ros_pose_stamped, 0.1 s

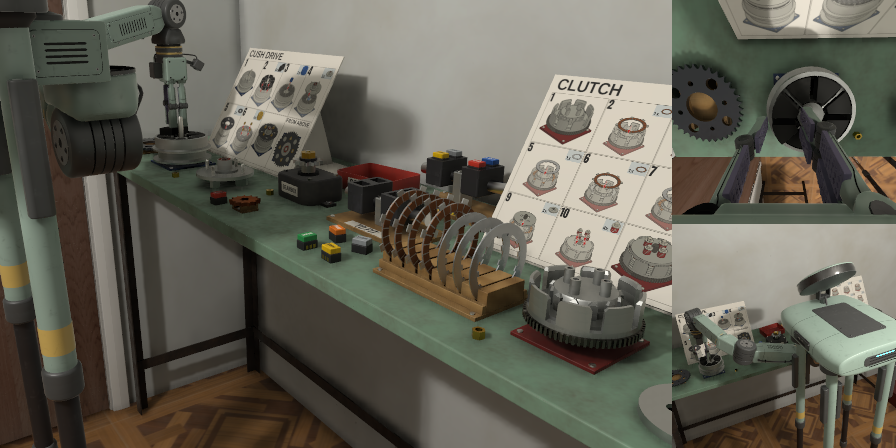R 559 505 107, 0 0 -100, -1 -100 0, 41. Base. Camera -61 -1011 356, 57 76 -31, 81 -59 1
pose: {position: {x: 0.5592, y: 0.5051, z: 0.1068}, orientation: {x: -1.000, y: 0.005, z: -0.001, w: 0.002}}
gripper: {position: 0.0411}
base: {forward: 0.0000, left: 0.0000, turn_left: 0.000}

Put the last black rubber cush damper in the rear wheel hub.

pose: {position: {x: 0.5592, y: 0.5051, z: 0.1088}, orientation: {x: -1.000, y: 0.005, z: -0.001, w: 0.003}}
base: {forward: -0.0001, left: -0.0002, turn_left: 0.000}
